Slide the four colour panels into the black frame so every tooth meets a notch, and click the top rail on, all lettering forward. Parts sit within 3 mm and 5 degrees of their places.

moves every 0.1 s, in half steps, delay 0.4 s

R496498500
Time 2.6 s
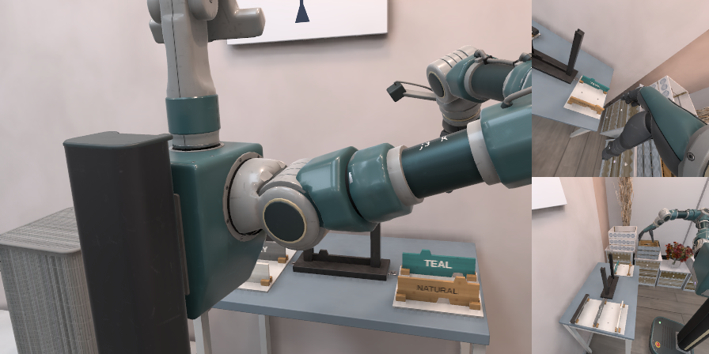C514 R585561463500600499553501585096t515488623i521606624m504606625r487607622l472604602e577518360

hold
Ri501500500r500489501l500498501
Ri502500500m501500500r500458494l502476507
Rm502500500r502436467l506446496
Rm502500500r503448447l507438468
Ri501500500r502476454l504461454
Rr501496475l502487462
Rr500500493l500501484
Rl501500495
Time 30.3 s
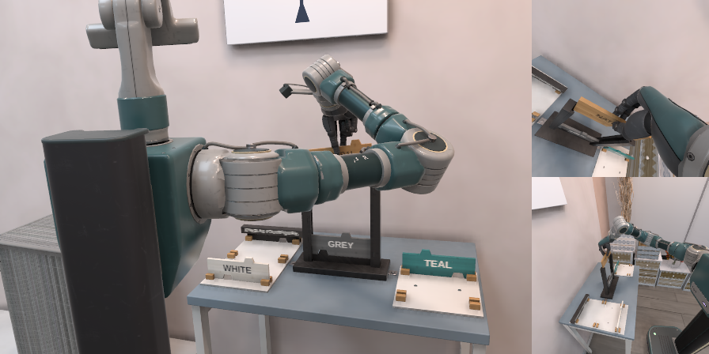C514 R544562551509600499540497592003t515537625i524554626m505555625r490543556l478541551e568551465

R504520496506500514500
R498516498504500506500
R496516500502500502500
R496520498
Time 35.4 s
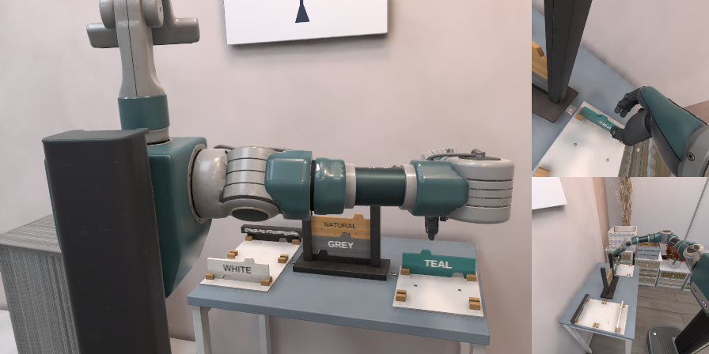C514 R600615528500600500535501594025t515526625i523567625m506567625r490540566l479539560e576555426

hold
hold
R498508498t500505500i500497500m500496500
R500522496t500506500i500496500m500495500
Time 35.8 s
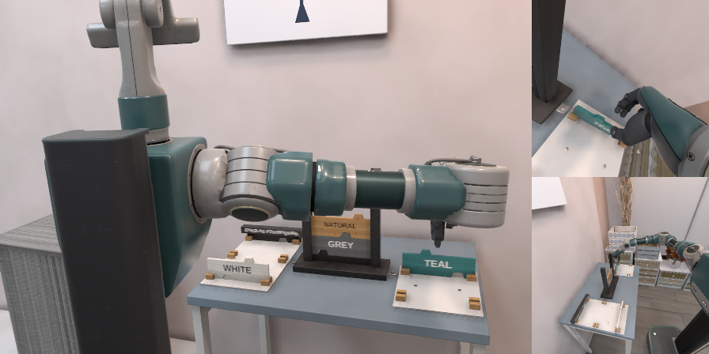C514 R602618529500600500535500594025t515526625i523567625m506567625r490540566l479539560e576556426

R500542496m500495500
R500552496t500505500i500496500m500495500
R498546498t500505500i500496500m500495500e500508512
R496530498t500505500i500496500m500495500
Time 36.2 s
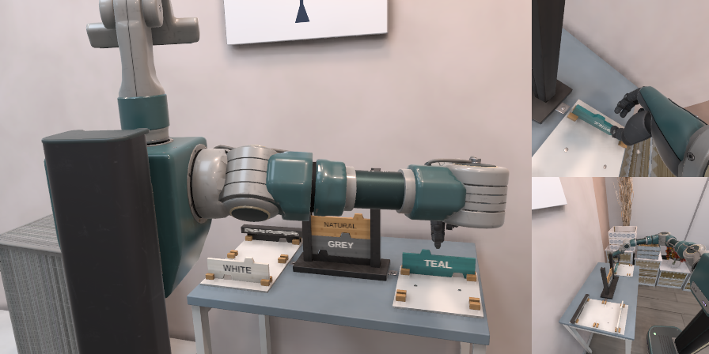C514 R602621529500600500535500594020t515530625i523565625m506564625r490540566l479539560e576557427

R496512500t500505500i500495500m500495500
R496506498t500505500i500495500m500495500
Rt500500499i500495500m500500499
Rt500500499i500495500
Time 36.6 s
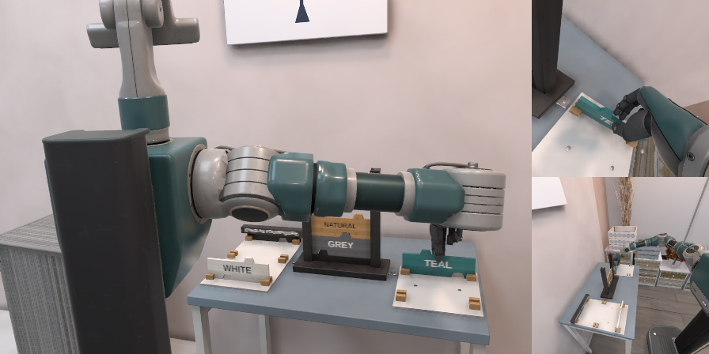C514 R603630528500600500535500594008t515536625i523560625m506558625r490540566l479539560e576558428

Rt500508497i500498499m500496498
Rt501517495i499495498m499492498r500500498l500500498
Rt502524492i498493496m499489496r500500497
Ri498491496m499489495l501500497
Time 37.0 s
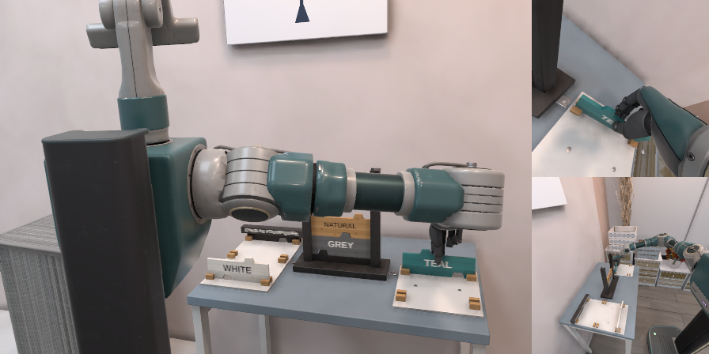C514 R603631528500600500535500594006t515535625i524556626m506557625r490540566l479539560e576558429

Ri498490496m499488494r500500497
R498488498r500500497l501500498
R496474498l500500498
R494450504r500500497l500500498
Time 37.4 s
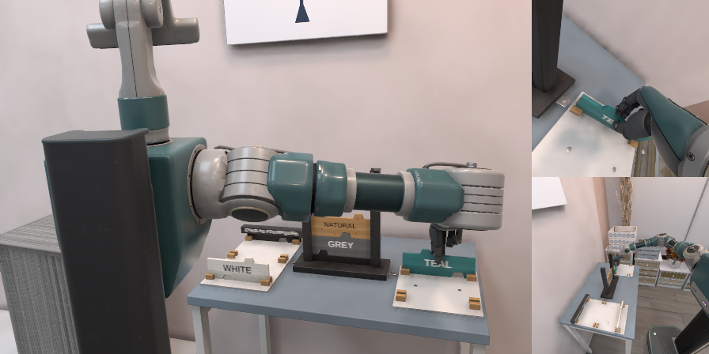C514 R603631528500600500535500594003t515539624i523556625m506556626r490540563l479540558e576558429

R492430510
R485410522r500501497l500500498
R479400531
R473396541498500498500r500501498l500501498
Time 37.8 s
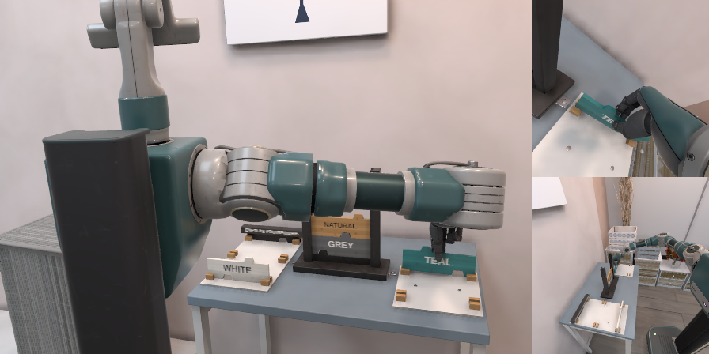C514 R603628528500600500535500594003t515538625i524556625m506556626r490540561l479540555e576558428

R469398545498500496500
R463398545498500494500
R459398541m500488494r499501499l500501499
R451400537498500496500
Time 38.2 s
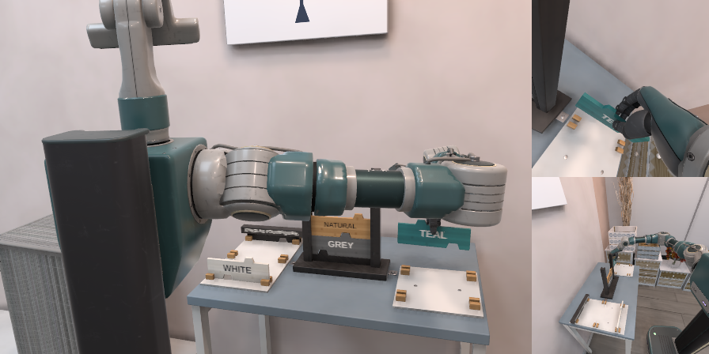C514 R600610534500600500535500594003t515538625i524556625m505556626r490541558l479540553e576556429

R445402532498500496500
R439402526498498494500e492478552
R437402522498500494500
R431406516
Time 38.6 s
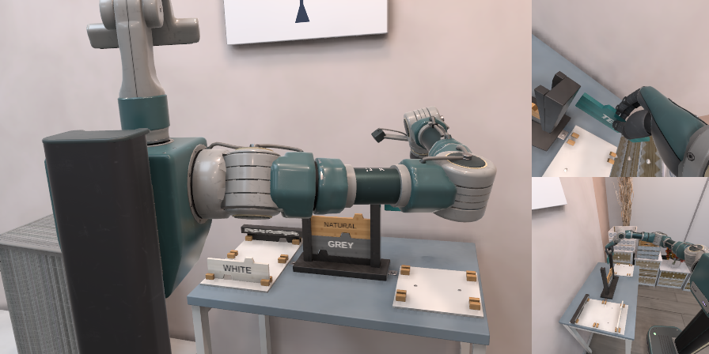C514 R592587544504600498535500594003t515538625i524556625m506556626r490542556l478541552e575556441

R426412514498500496500
R418420510498500496500
R408430507498500496500
R398448503
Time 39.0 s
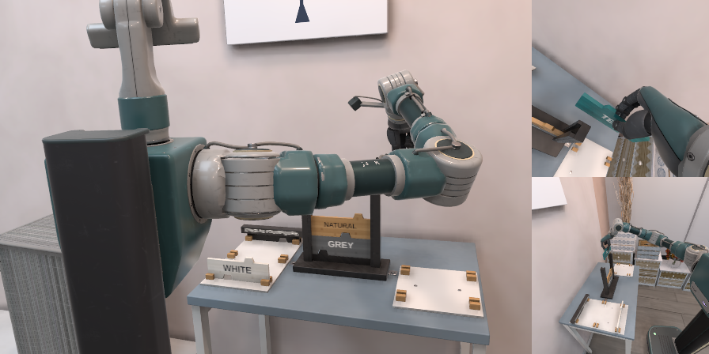C514 R579567549507600497535500594003t515538625i524556625m507556626r490542556l478541552e573551452

R392468499
R400492495
R416512493e491502518
R446522492t502520492m499487493r500501499
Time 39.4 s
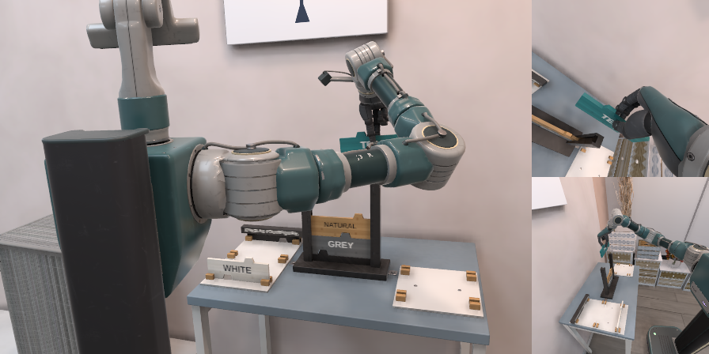C514 R561553551509599497535500594003t515538625i524556625m507556626r490542556l478541552e570547462

R474522495
R490514498
R494506498
hold
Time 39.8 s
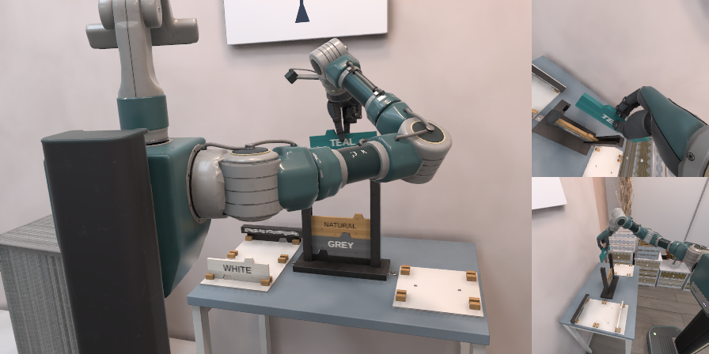C514 R545554551510599497535500594003t515538625i524556625m507556626r490542556l478541552e567546467

R496498498
hold
hold
R498504496502494496500
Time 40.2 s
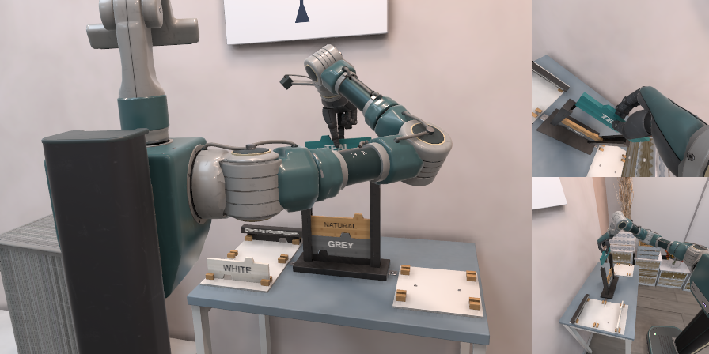C514 R544556551509599496535500594003t516538625i524556625m508555625r490543556l478541551e567547467

R498512494502490494500
R498518494
R496520496502498500500
R496522500
R498522500
R496516500
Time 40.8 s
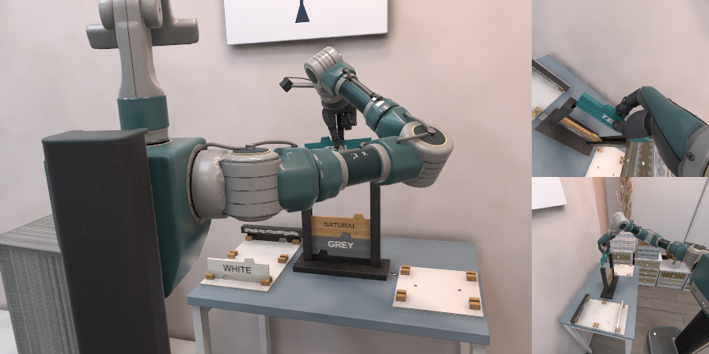C514 R544558550512599498531499595003t516538625i524556625m508555625r490543556l478541551e568549465

R494510498500500502500
R498512496504500510500
R504518496507500518500
R504520496506500514500
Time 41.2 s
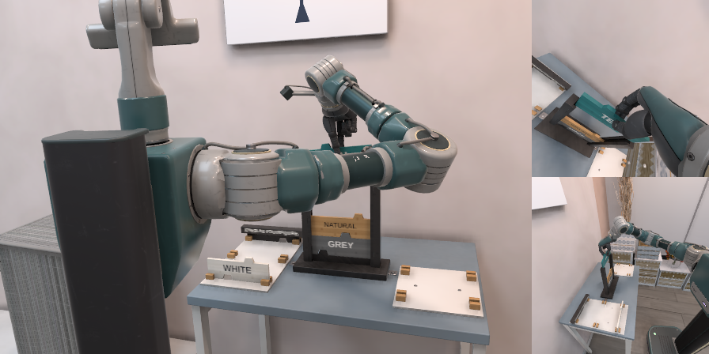C514 R544563550511599498531498595003t516538625i524556625m508555625r490543556l478541551e569551464

R500518498i498491496m497486492
R496516500502500502500
R496518498
R498526498500500500500
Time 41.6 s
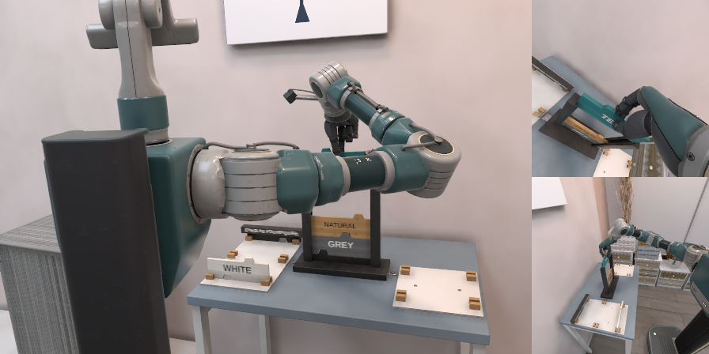C514 R544566550503600501531498595003t516538625i524556625m508555625r490543556l478541551e571553459

R498536498
R498550500
R496560500
R498570498e505514480
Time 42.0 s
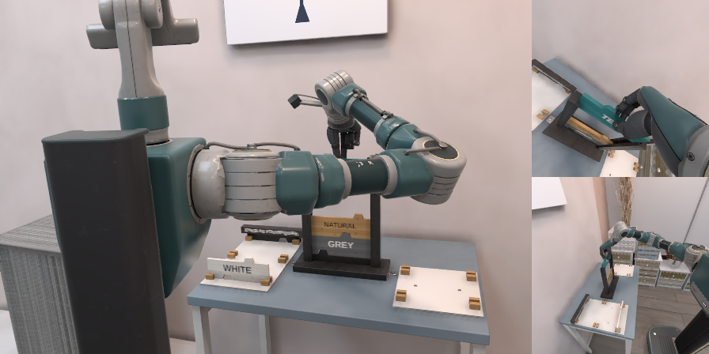C514 R544570550502600502531497595003t515538625i523556625m505555625r490543556l478541551e571555458

R498572498
R498564498
R496552500
R498534500
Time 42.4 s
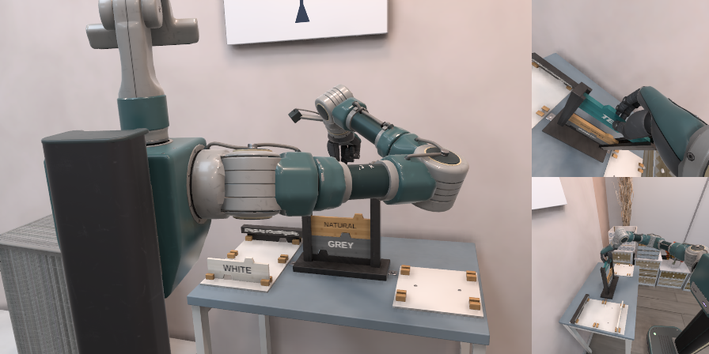C514 R544581550502600502531498595003t515538625i523556625m505555625r490543556l478541551e572558455

R498520498
R498508498
hold
hold
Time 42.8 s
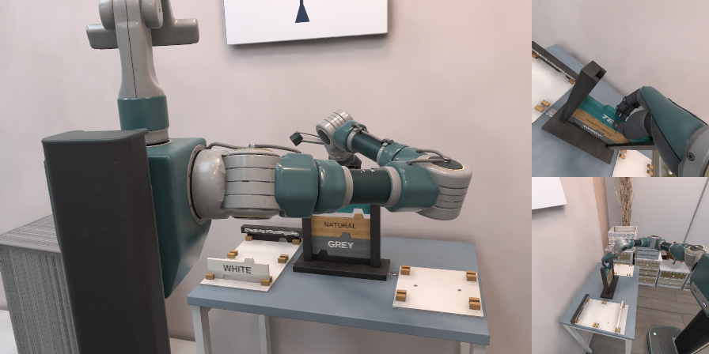C514 R544594550502600502531498595003t515538625i523556625m505555625r490543556l478541551e572561452

Rt501510497i499496499m500493497
R498498498t500499500i500499500m500499500
Ri500501500m500501500
R498498498t500499500i500502500m500502500
Rt500499500i500503500m500502500
Rt500498500i500503500m500503500
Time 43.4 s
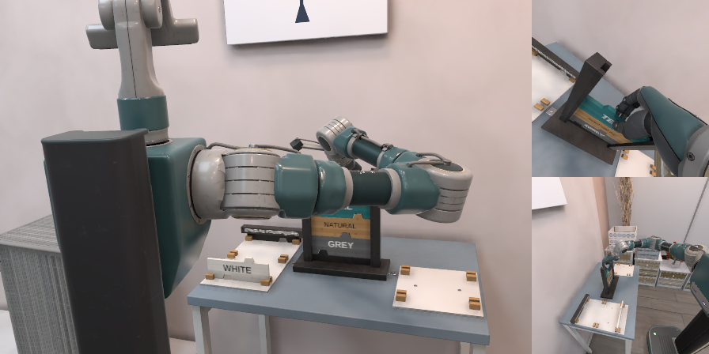C514 R544595550502600502531498595003t515537625i523556625m505555625r490543556l478541551e572561452

Rt500491500i500508500m500508500r500500503l500499502
R496490498i500508500m500509500r500499504l501497503
R496476498t500494499i500506500r500498507l501498505
R492454492m501503500r500499504
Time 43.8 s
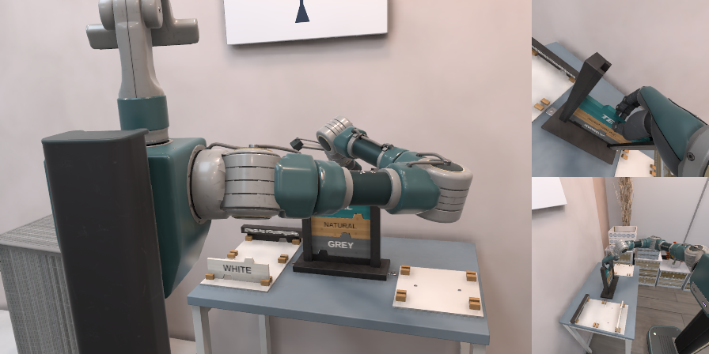C514 R544595550502600502531498595008t515535625i523559625m505557625r490543556l478541551e572561452

R485438482r500500504
R465438459500502500500r500500502l500500502
R446452436r500500502
R428476426498502502500r500500502l500500502
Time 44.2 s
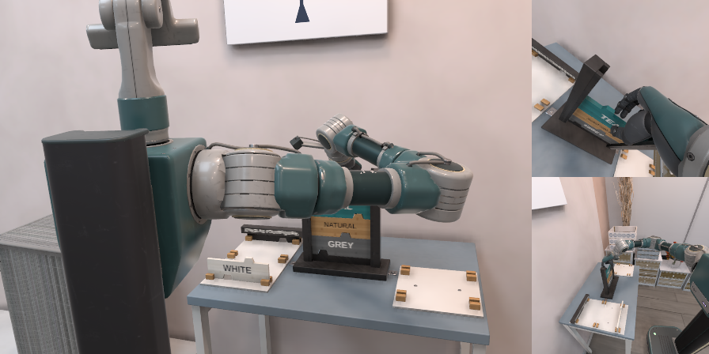C514 R544592550502600502531497595024t515527625i523566625m506566625r490541561l479539555e572560452

R418496430r500500502
R409516449l501500502e496502516
R403534469r500499501
R400546489498502500500
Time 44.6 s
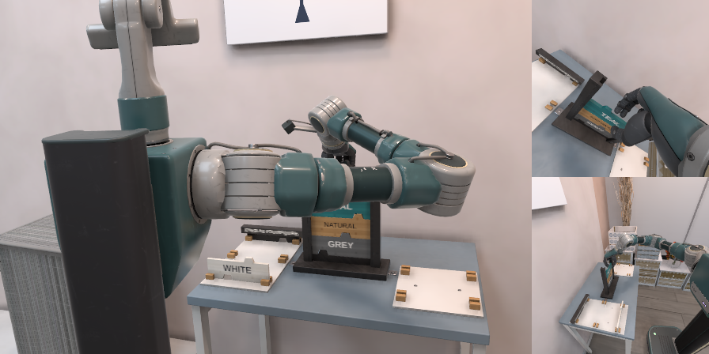C514 R536581541502600502532497595024t515527624i523567625m506567625r490541564l478539558e573557450

R402552501
R404554511498502502500
R404552513
R406554513e446536574
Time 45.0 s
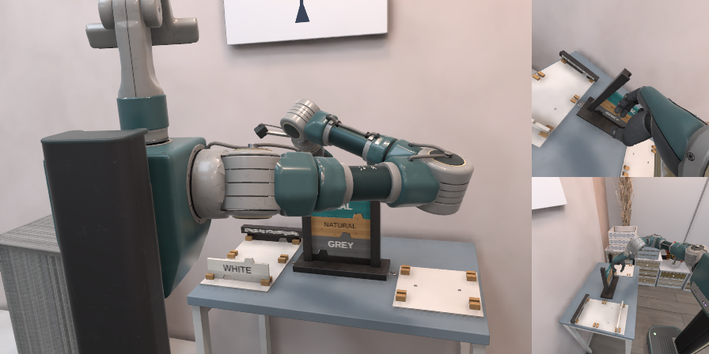C514 R518585532501600502533498594024t515527624i523567625m506567625r490541566l479539560e570560458

R407554515500502500500
R409558515
R412562513498500502500
R426564512
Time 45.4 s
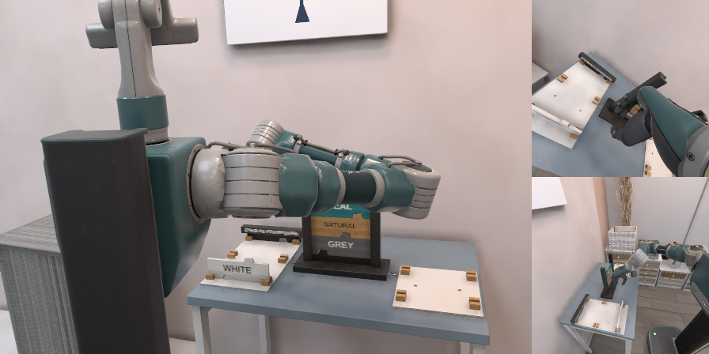C514 R499596534500600501534499594024t515527624i523567625m506567625r490540566l479539560e560568475

R442560508
R462548505502500500500
R480532501e488512504
R494518500
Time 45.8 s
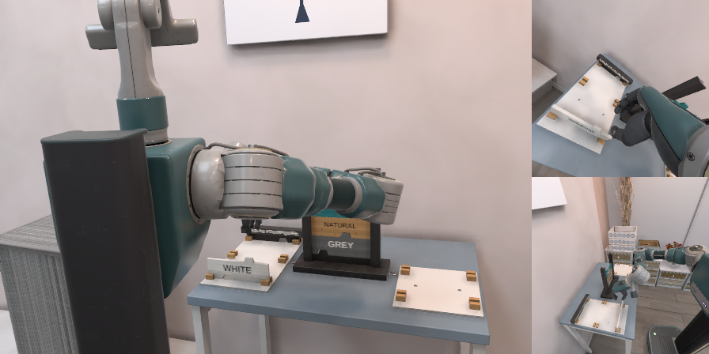C514 R481609538500600499535501594024t515527624i523567625m506567625r490540566l479539560e547577487

hold
R496502498
hold
hold
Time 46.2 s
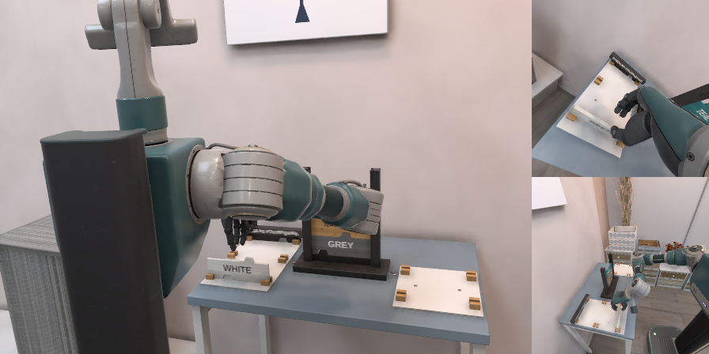C514 R474618539500600500535500594024t515527624i523567625m506567625r490540566l479539560e544581488

hold
R498510498t500503500i500497500m500496500
R500522496t500504500i500496500m500495500
R500542496i500496500m500495500
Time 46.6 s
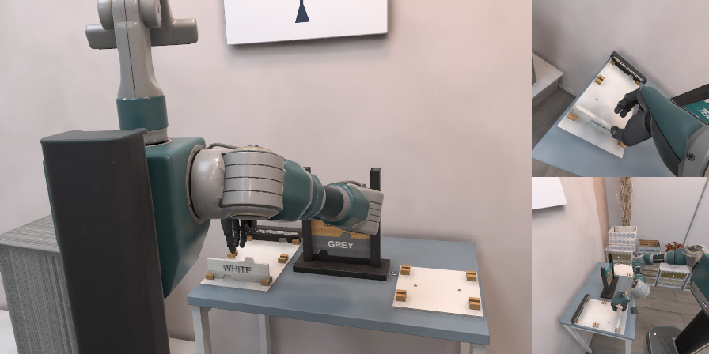C514 R474619539500600500535500594024t515527624i523567625m506567625r490540566l479539560e543581488

R498552496t500503500i500495500m500495500
R498548498t500503500i500495500m500495500
R498532498t500503500i500495500m500495500
R498516498t500503500i500495500m500495500
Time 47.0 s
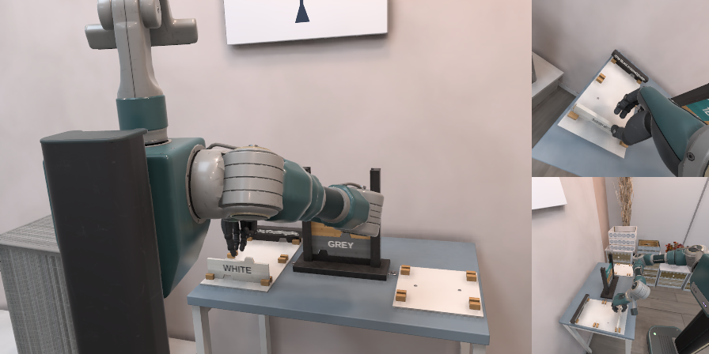C514 R474623538500600500534500594017t515530624i523563625m506562625r490540566l479539560e544583487

R498506498t500503500i500495500m500495500
Rt500504500i500495500m500494500
R498500500t500499500i500495500m500499499
Rt500504499i500498499m500497498l500500499
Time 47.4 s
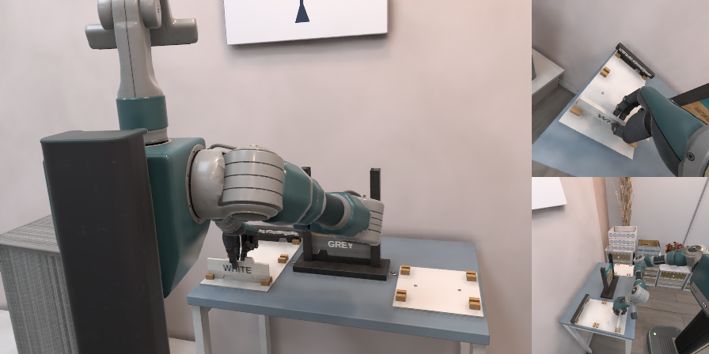C514 R474631538500600500534500594008t515534624i523558625m506556626r490540566l479539560e543586485

Rt501513496i499496498m499495497r500500498l500500498
Rt502521493i498494497m499492496r500500497l501500497
Rt502521492i498492496m499491495r500500497
R498498498i498490496m499489495r500500497l501501497
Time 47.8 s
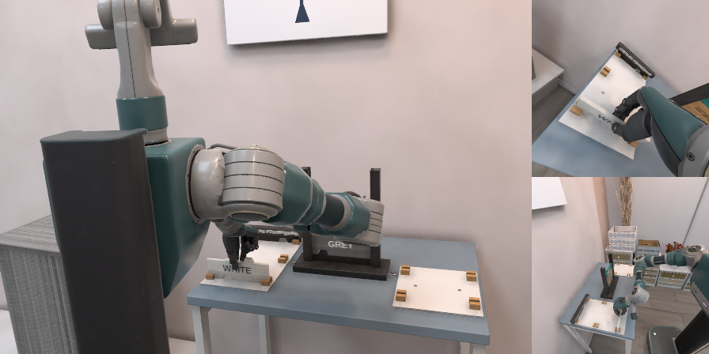C514 R474631538500600500534500594006t515533625i524553626m507554625r490540566l479539560e543586485

R498488498t502519493r500500497
R500474498l500500498e504484506
R504454498r500500497l500500498e510472508
R514434500
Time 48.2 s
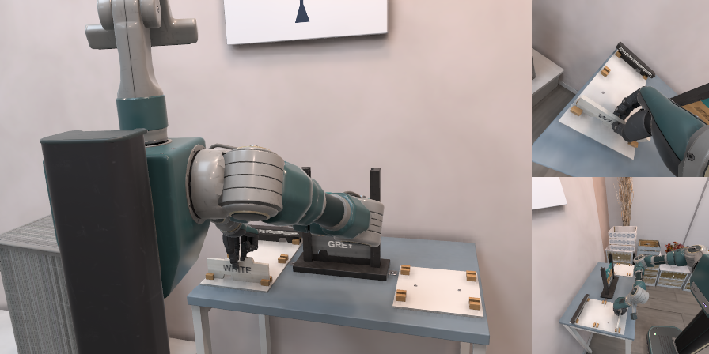C514 R474631538500600500534500594003t515536624i524554625m507554625r490540563l479539557e543587485

R528416503r500501497l500501498
R544406505498500498500
R554404506498500496500
R558404506498500496500m499490495r500501498l500501498e538440487
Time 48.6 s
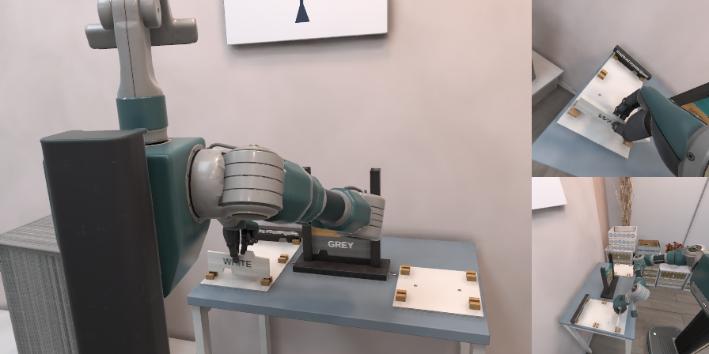C514 R476622538500600500534500594003t515536624i524554625m506553626r490540559l479540554e545582486

R560404506498500496500
R562404508498500494500
R562406506498500494500r499501499
R562408506498500494500
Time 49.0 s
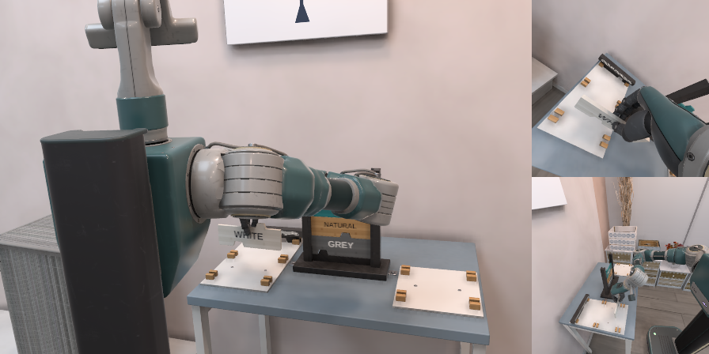C514 R486603540502600499535500594003t515536624i524554625m506553626r490541557l479541552e552572484

R562408508e529446475
R564408510498500496500e531432471
R566408512498500494500e525432473
R566410512
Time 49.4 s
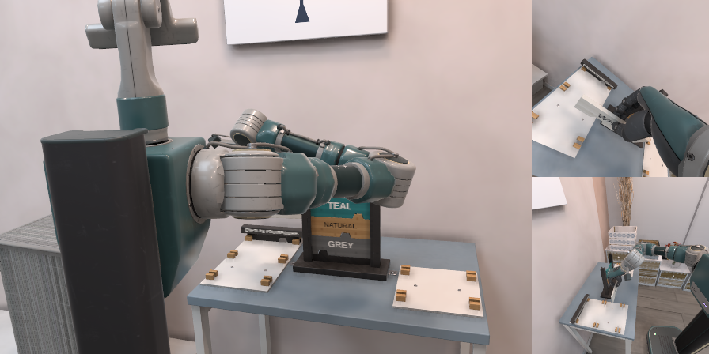C514 R500584541505600498535500594003t515536624i524554625m506553626r490542556l478541551e558561481

R570414516500500496500
R578424516500500494500
R587438519
R591456521
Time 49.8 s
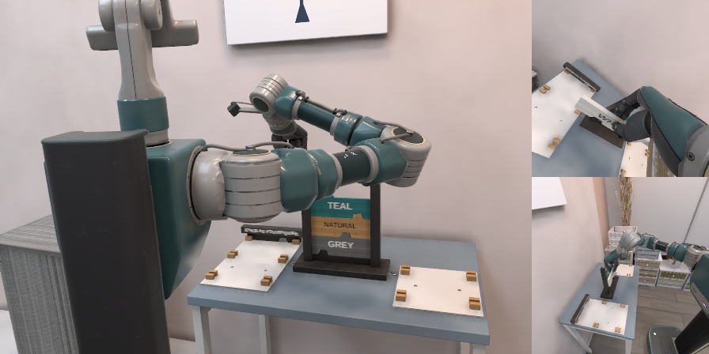C514 R514565544508600497534500594003t515536624i524554625m506553626r490542556l478541551e563548476

R587484521
R576506516
R548520509
R520520503
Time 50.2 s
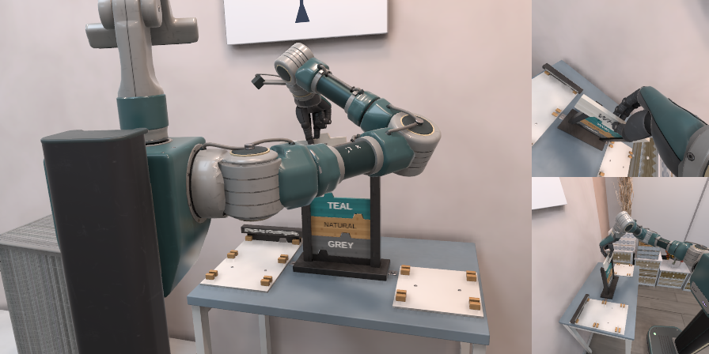C514 R532552548510599496534500594003t515536624i524554625m506553626r490542556l478541551e565544471

R502514500
hold
R496500498
hold
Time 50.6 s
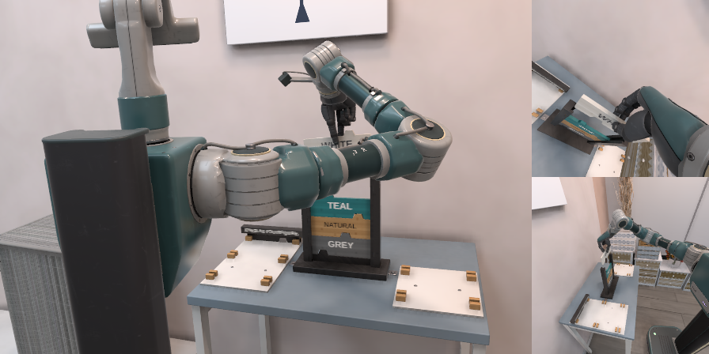C514 R544555551510599496534500594003t515536624i524554625m506553626r490542556l478541551e568546466

hold
hold
R498504500500500498500
R498512500502498496500
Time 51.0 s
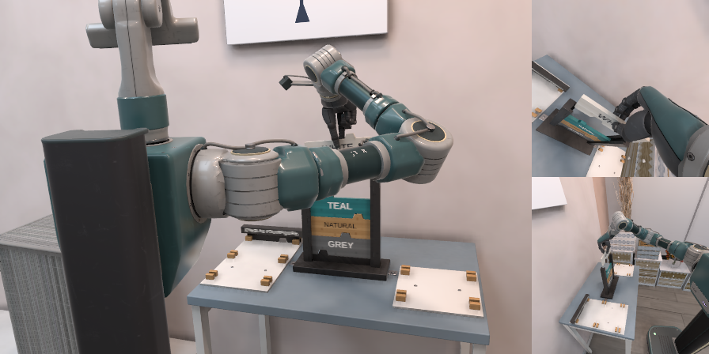C514 R544556551510599497534500594003t515536624i524554625m506553626r490542556l478541551e568546466

R496518500e504504490
R496522498e506506486
R498522498
R498522498
R494514500
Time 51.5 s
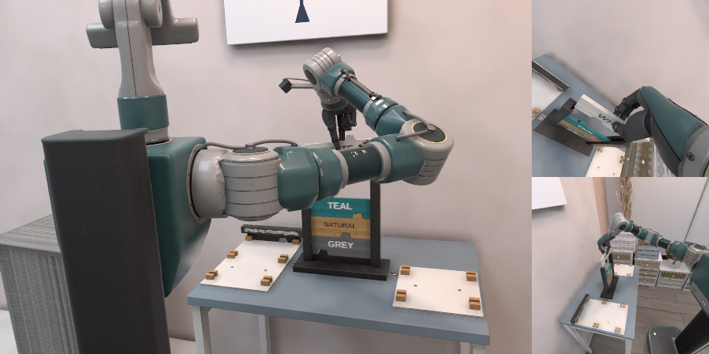C514 R544559551512599498534498594003t515536624i524554625m506553626r490542556l478541551e568547465

R494510500502500502500
R498512498504500510500
R504518494505500518500
R504520494506500514500
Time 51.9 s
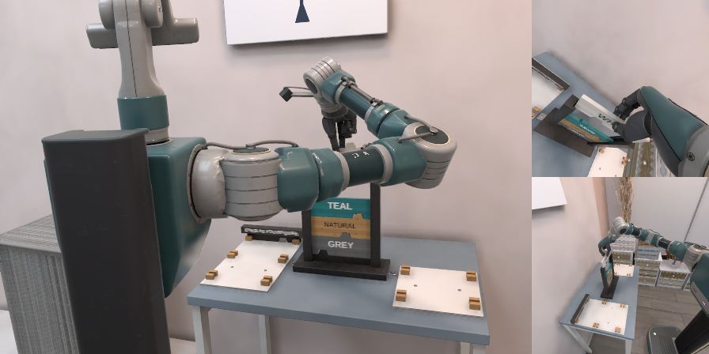C514 R544563551512599498534498594003t515536624i524554625m506553626r490542556l478541551e569548464

R500518498504500506500
R496516500
R496520500
R496528498
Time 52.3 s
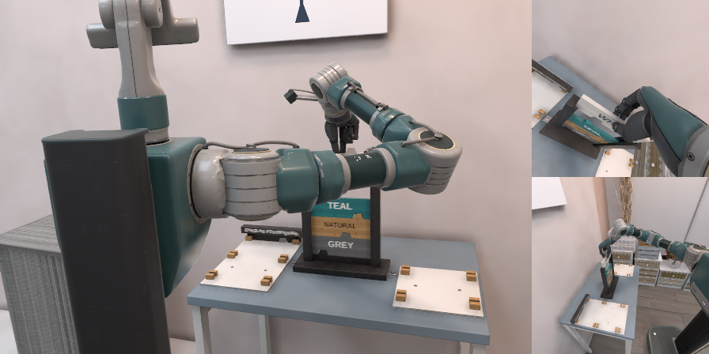C514 R544567551503600501534498594003t515536624i524554625m506553626r490542556l478541551e571551460

R496538498
R496546498
R496548500
R496538500
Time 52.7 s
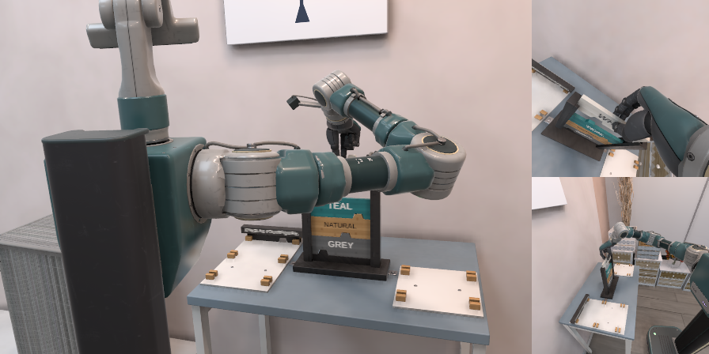C514 R544571551503600501534498594003t515536624i524554625m506553626r490542556l478541551e571552458

R496524498
R496510498
hold
Rt503520493i497490496r500501500
